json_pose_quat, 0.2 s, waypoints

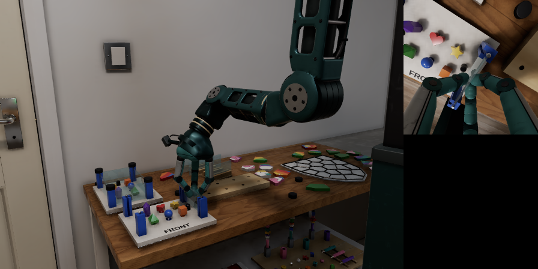R 377 71 62, 2 7 -100, -16 -98 -7, 2, tips 0 -12 152, 7 4 150, -7 4 150. Base. Camera -234 516 381, 77 -60 -22, -62 -78 -3
{"arm": {"position": [0.377, 0.071, 0.062], "rotation": [0.035, -0.996, 0.080, -0.008], "gripper": 0.002, "thumb": [0.000, -0.012, 0.152], "index": [0.007, 0.004, 0.150], "middle": [-0.007, 0.004, 0.150]}, "base": [0.000, 0.000, 0.000]}

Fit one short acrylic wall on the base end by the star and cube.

{"arm": {"position": [0.377, 0.070, 0.060], "gripper": 0.000, "thumb": [0.000, -0.001, 0.147], "index": [-0.003, -0.002, 0.145], "middle": [0.002, -0.001, 0.145]}}
